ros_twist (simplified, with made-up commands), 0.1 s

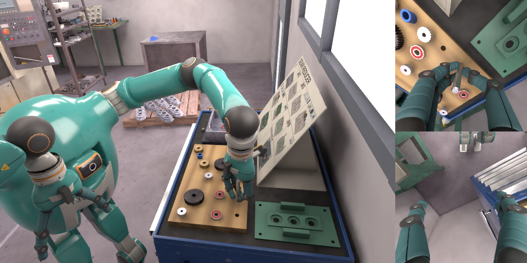R 367 -149 1073, 0 0 -100, 0 100 0, 126, tips 0 -75 146, 12 74 147, -12 74 147. L 583 175 1010, -8 6 -100, 91 -40 -10, 1, tips 0 10 145, 12 -10 147, -12 -7 146. Base. Camera 842 -281 1534, -54 66 -52, 80 59 -8

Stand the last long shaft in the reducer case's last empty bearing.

right_twist: {linear: {x: 0.000, y: 0.000, z: 0.000}, angular: {x: 0.00, y: 0.00, z: 0.00}}
right_gripper: {position: 0.126}
right_thumb: {thumb_x: 0.000, thumb_y: 0.000, thumb_z: 0.000}
right_index: {index_x: 0.000, index_y: 0.000, index_z: 0.000}
right_middle: {middle_x: 0.000, middle_y: 0.000, middle_z: 0.000}
left_twist: {linear: {x: 0.000, y: 0.000, z: 0.000}, angular: {x: 0.00, y: 0.00, z: 0.00}}
left_gripper: {position: 0.000}
left_thumb: {thumb_x: 0.000, thumb_y: 0.000, thumb_z: 0.000}
left_index: {index_x: 0.000, index_y: 0.010, index_z: -0.002}
left_middle: {middle_x: 0.000, middle_y: 0.000, middle_z: 0.000}
cmd_vel: {linear: {x: 0.000, y: 0.000}, angular: {z: 0.00}}
